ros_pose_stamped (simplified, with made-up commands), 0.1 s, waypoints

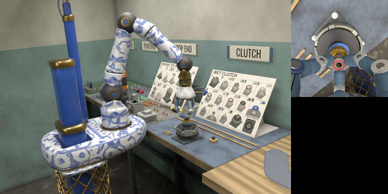R 339 -216 121, -1 0 -100, -97 -25 1, 18, tips 0 -18 145, 14 8 145, -15 8 145. Base. Camera -453 -1221 580, 48 84 -27, 86 -51 -8
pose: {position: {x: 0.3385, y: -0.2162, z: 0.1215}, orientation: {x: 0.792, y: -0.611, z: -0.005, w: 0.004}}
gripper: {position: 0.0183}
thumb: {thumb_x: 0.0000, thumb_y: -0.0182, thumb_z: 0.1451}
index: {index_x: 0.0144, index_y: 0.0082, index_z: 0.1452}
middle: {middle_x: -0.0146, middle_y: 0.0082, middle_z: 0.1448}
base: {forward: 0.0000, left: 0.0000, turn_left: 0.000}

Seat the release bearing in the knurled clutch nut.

pose: {position: {x: 0.3384, y: -0.2169, z: 0.1199}, orientation: {x: 0.792, y: -0.611, z: 0.001, w: 0.004}}
gripper: {position: 0.0044}
thumb: {thumb_x: 0.0000, thumb_y: -0.0098, thumb_z: 0.1413}
index: {index_x: 0.0029, index_y: 0.0021, index_z: 0.1392}
middle: {middle_x: -0.0031, middle_y: 0.0022, middle_z: 0.1389}
base: {forward: 0.0002, left: -0.0002, turn_left: 0.000}
